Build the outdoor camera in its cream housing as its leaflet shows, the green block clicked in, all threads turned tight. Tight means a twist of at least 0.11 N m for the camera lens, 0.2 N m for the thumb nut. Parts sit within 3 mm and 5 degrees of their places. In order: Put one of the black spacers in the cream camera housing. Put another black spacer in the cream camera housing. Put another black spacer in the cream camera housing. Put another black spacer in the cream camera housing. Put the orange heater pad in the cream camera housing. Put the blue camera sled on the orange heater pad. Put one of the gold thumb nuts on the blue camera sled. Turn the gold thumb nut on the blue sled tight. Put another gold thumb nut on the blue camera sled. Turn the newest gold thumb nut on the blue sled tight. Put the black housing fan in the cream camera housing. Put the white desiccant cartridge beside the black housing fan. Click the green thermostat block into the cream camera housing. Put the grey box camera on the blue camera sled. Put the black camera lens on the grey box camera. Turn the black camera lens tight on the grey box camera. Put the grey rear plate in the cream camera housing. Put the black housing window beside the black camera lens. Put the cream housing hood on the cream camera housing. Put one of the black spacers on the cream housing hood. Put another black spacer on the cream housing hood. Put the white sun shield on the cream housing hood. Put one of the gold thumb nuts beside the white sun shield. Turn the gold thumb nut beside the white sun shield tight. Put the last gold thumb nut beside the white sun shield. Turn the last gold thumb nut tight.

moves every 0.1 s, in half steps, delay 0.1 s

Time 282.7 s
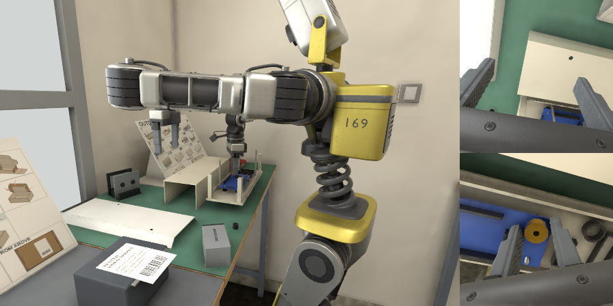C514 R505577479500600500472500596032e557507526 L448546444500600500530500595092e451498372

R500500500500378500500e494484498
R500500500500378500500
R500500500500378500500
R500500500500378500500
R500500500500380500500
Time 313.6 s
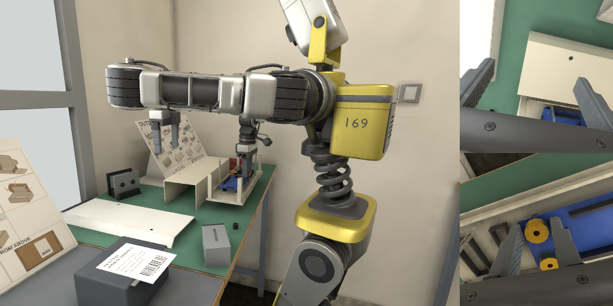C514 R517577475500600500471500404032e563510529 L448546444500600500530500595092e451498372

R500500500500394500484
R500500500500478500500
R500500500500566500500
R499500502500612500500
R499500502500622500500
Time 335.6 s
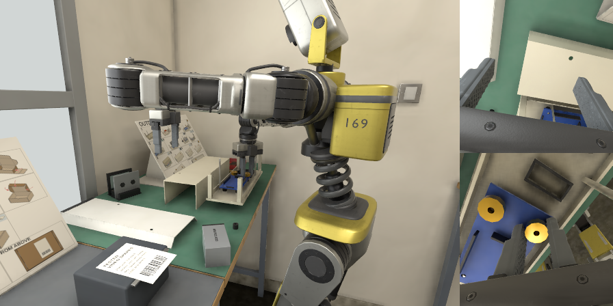C514 R517577475500600500590500543025e567524527 L448546444500600500530500595092e451498372

hold
R500500500500504500500
R500500500500530500500
R500500500500552500500
R500500500500540500500
hold
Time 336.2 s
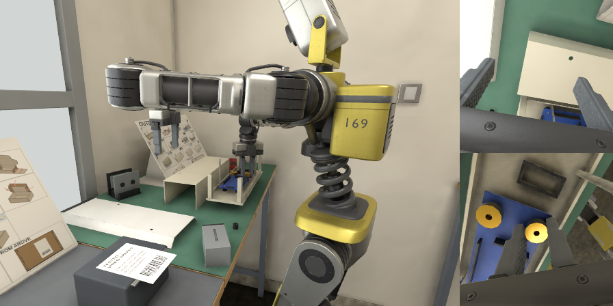C514 R517577475500600500597500525024e567526527 L448546444500600500530500595092e451498372

hold
R500500500500502500504
R500500500500508500500
R500500500500532500500
R500500500500554500500
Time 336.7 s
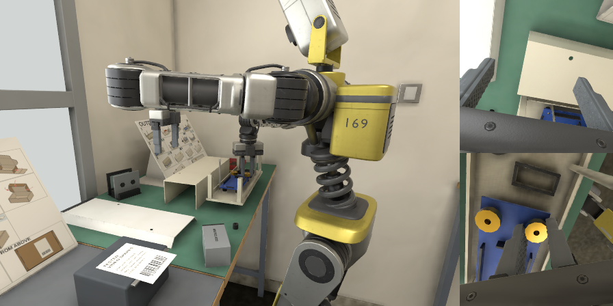C514 R517577475500600500598500519023e567526527 L448546444500600500530500595092e451498372

R500500500500542500500
R498500499500518500490
hold
hold
hold
hold
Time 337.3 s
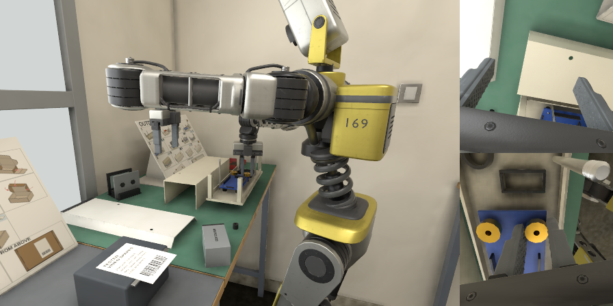C514 R517577475500600500600500493025e568527526 L448546444500600500530500595092e451498372

R498500499500500500510
R498500499500500500509
hold
hold
R502492501
R502476501
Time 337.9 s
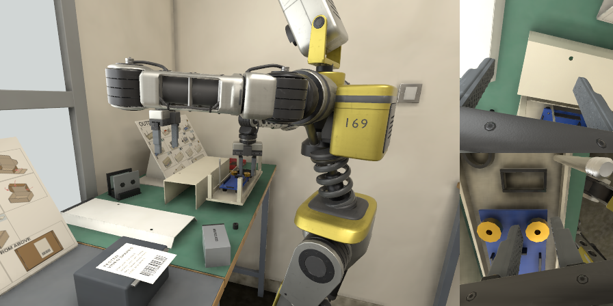C514 R517577475500600500600500493034e567527526 L448546444500600500530500595092e451498372

R499452508
R498430519
R499410528e505444519
R501398533e508418523
R499404548e522408525
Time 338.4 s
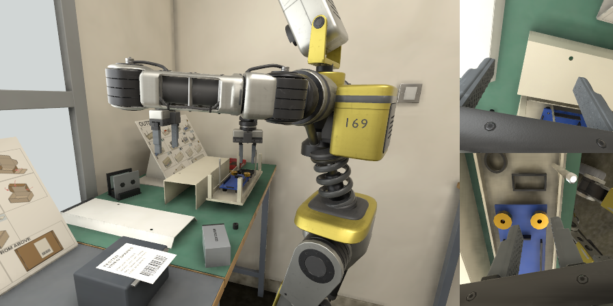C514 R517563479500600500600500493034e567520529 L448546444500600500530500595092e451498372

R498426566e535426519
R497454584e546460515
R499480593
R499496584
R498502560
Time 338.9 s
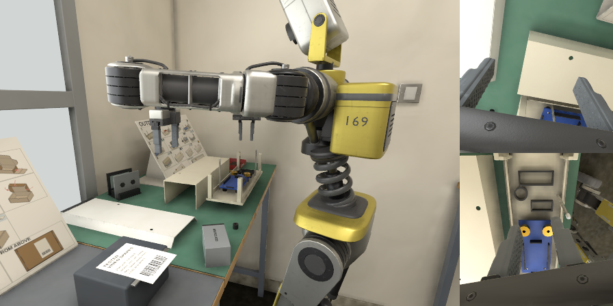C514 R517545497500600500600500493034e577504534 L448545444500600500530500595092e451497372

R498500534
hold
R500500504
hold
hold
hold
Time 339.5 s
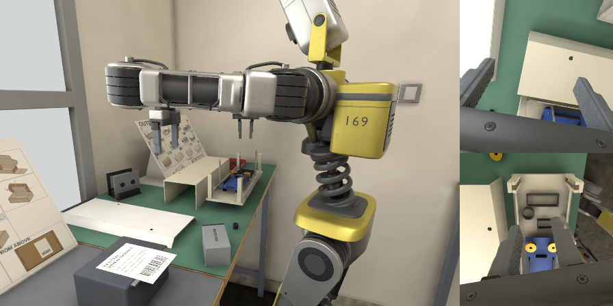C514 R517546506500600500600500493034e581505535 L448546444500600500530500595092e451497372

B501500500
B503500500
B505500500
B506500500
B507500500
B508500500
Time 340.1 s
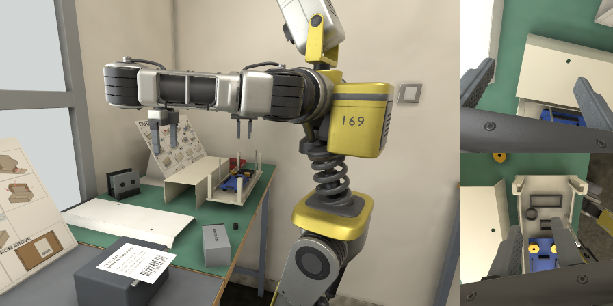C514 R515546507500600500600500493034e580505536 L446546446500600500530500595092e450497373

B510500500
B510500500
B510500500
B510500500
B511500500
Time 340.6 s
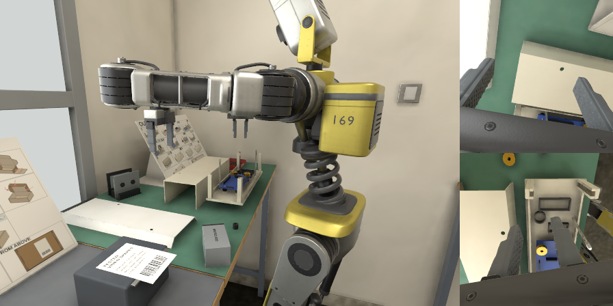C514 R511546510500600500600500493034e576505539 L442546449500600500530500595092e446497376

B511500500
B510500500
B509500500
B508500500
B506500500
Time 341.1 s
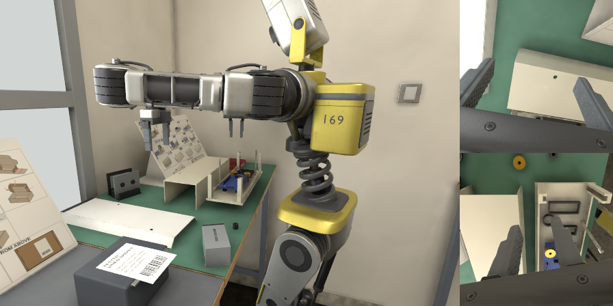C514 R507546513500600500600500493034e571505542 L438546452500600500530500595092e441497380

B505500500
B504500500
hold
B501500500
hold
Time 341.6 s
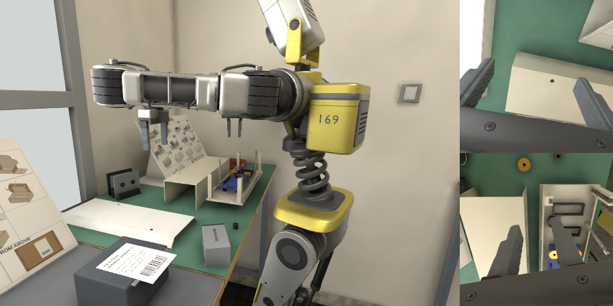C514 R505546515500600500600500493034e569505543 L436546453500600500530500595092e439497381

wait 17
B500500503
B500500512
B499500526
L499500497 B499500540
R499500497 B498500551
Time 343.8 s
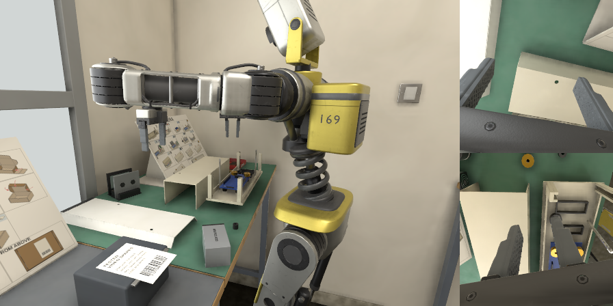C514 R502546513500600500600500496034e565505544 L435546449500600500526500596092e441497377

L499500497 B498500561
R498500499 B498500569
B498500574
B498500576
L501500498 B498500576
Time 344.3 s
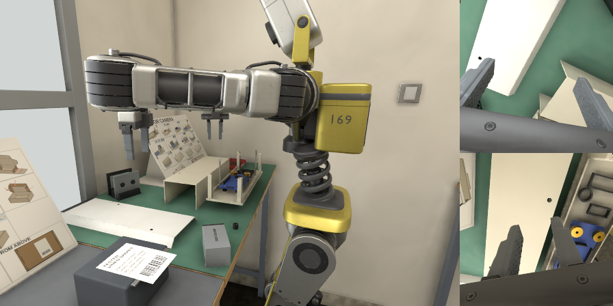C514 R482546497500600500598500519034e537505542 L432546419500600500504500600092e454497350

B498500574
L500500500 B498500569
B498499561
B498499550
L501500503 B499500538
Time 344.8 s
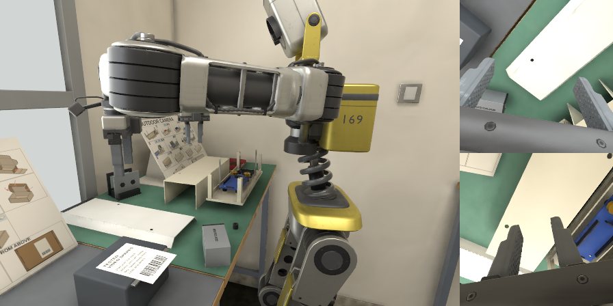C514 R465546474500600500590500544034e506505531 L437546386500600500477500597092e476497325

B500500526
L499500502 B499500512
R501500503 L498500504 B492500500
B478501492
B463501488
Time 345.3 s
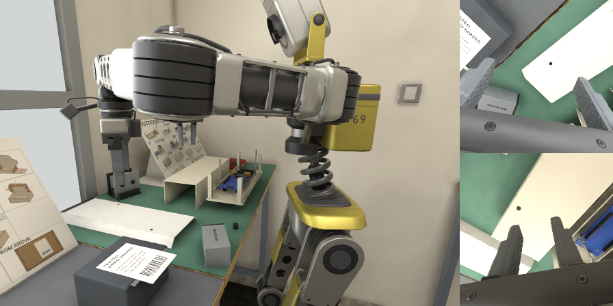C514 R462546466501600500586499551034e498505527 L441546377500600500470500595092e485497319

B454500485
B454500485
B463500488
B479500494
hold
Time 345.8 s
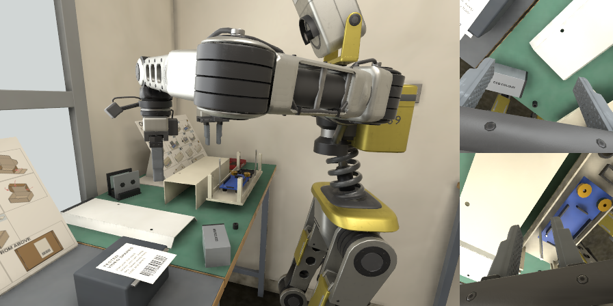C514 R486545470500600500588500547034e525505529 L461545382500600500474500597092e501497322

hold
hold
hold
hold
hold
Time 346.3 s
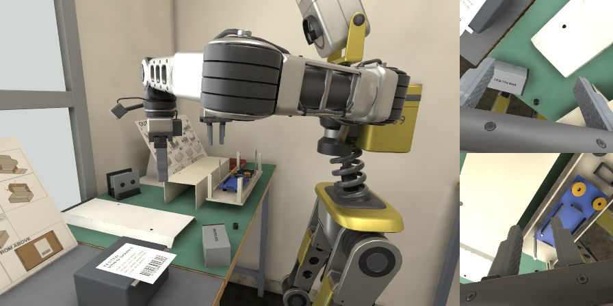C514 R487546470500600500588500547034e527505529 L462546382500600500474500597092e503497322

R499500502
R496500514498504499500
R491500531496510498500
R484500554494516498500
R475500574494522498500
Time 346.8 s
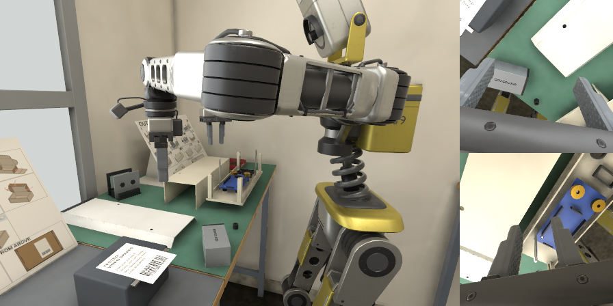C514 R487546472501600499589500545034e529505530 L462546382500600500475500597092e503497322

R470500590493528497500
R470500596490530498500
R469500598490530498500
R467500599492530499500
R467502599492530499500
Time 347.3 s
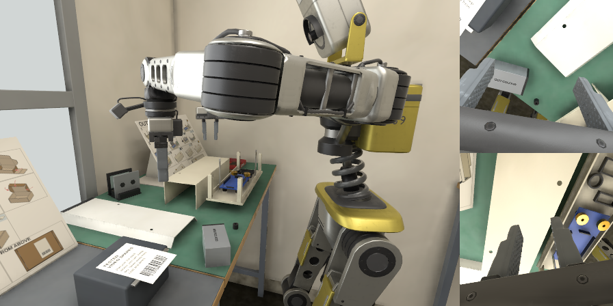C514 R479546496502600491598500521034e539505537 L462546382500600500475500597092e503497322

R467508597489530500500
R470528590489532500500
R473552580491532501500
R474574567492532503500
R477582560492530503500
